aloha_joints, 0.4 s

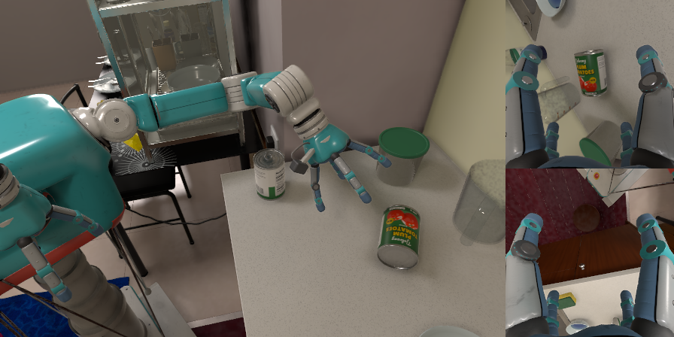R joints 122 24 -70 82 120 -98 -2, 351 50 1149, 0 0 -100, 0 100 0, 126, tips 0 -73 123, 72 0 123, 0 72 123, -72 0 123. L joints 36 82 -6 101 -114 83 -100, 526 527 1077, 63 15 -76, -34 -82 -45, 126, tips 0 72 124, 73 0 123, 0 -73 123, -73 0 123. Torso joints 403. Camera 760 120 1533, -59 45 -67, 66 75 -8
[0.626, 1.424, -0.106, 1.768, -1.981, 1.447, -1.739, 1.00, 0.000, 0.072, 0.124, 0.073, 0.000, 0.123, 0.000, -0.073, 0.123, -0.073, 0.000, 0.123, 2.133, 0.423, -1.219, 1.425, 2.092, -1.709, -0.043, 1.00, 0.000, -0.073, 0.123, 0.072, 0.000, 0.123, 0.000, 0.072, 0.123, -0.072, 0.000, 0.123, 0.403]

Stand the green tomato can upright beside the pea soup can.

[1.023, 1.231, -0.420, 1.327, -2.084, 1.639, -1.840, 1.00, 0.000, 0.072, 0.124, 0.074, 0.000, 0.123, 0.000, -0.073, 0.123, -0.073, 0.000, 0.123, 2.137, 0.422, -1.218, 1.419, 2.094, -1.714, -0.045, 1.00, 0.000, -0.073, 0.123, 0.072, 0.000, 0.123, 0.000, 0.072, 0.123, -0.072, 0.000, 0.123, 0.400]
